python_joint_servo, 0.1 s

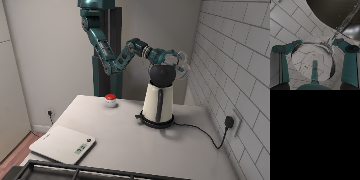R joints -63 44 96 18 -64 -125, 243 629 275, -45 79 -42, -82 -55 -15, 90, tips 0 -50 153, 50 29 152, -46 26 152. Torso joints 691. Camera 1163 797 575, -83 -35 -43, -41 91 5
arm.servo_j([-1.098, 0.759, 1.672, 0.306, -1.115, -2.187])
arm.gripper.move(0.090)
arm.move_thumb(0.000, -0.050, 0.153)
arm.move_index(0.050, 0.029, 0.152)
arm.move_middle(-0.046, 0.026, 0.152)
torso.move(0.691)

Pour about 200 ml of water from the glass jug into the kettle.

arm.servo_j([-1.089, 0.753, 1.678, 0.327, -1.104, -2.168])
arm.gripper.move(0.075)
arm.move_thumb(0.000, -0.049, 0.153)
arm.move_index(0.010, 0.020, 0.145)
arm.move_middle(-0.007, 0.019, 0.143)
